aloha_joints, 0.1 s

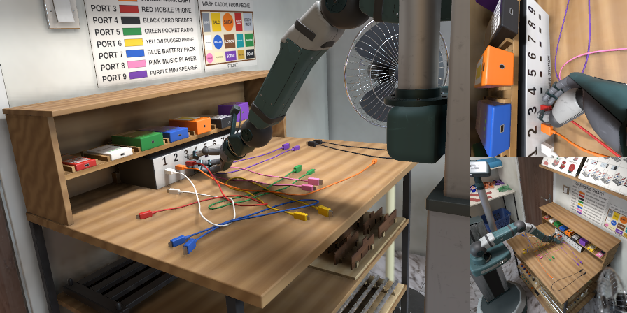R joints -86 74 69 -22 130, 103 794 828, -40 91 -9, 63 20 -75, 22, tips 16 29 124, 23 66 125, 7 68 125. Torso joints 645. Base. Camera -689 7 1117, 75 61 -25, 61 -79 -8
[-1.496, 1.296, 1.207, -0.385, 2.266, 0.23, 0.016, 0.029, 0.124, 0.023, 0.066, 0.125, 0.007, 0.068, 0.125, 0.645, 0.000, 0.000, 0.000]

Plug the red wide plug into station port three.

[-1.489, 1.258, 1.288, -0.430, 2.266, 0.26, 0.015, 0.030, 0.125, 0.024, 0.072, 0.126, 0.007, 0.069, 0.125, 0.645, 0.000, 0.000, 0.000]
